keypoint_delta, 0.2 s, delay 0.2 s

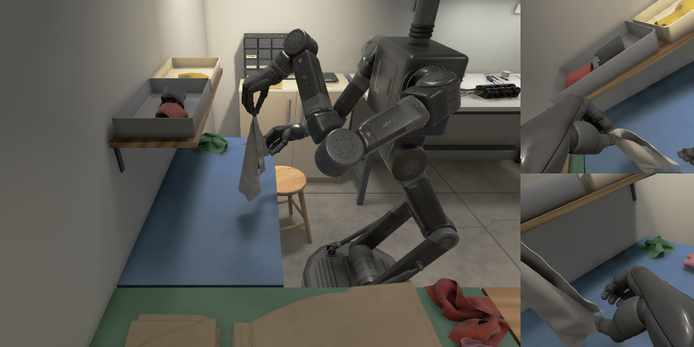R 29 550 990, -60 54 -59, -70 0 71, 26, tips 15 26 124, 21 68 125, 4 68 125, -13 68 122, -28 70 109. L -18 365 909, -10 99 9, 99 10 6, 0, tips 13 -40 126, 21 -51 126, 4 -50 126, -13 -47 121, -28 -49 109. Base. Camera 1538, 0 55 84, 100 0 0

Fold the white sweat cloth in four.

R486501489504500496497500502t500500500i500500500m500500500r500500500l500500500 L500500499t503481493i499512495m500505498r500500500l500500500 B500500500
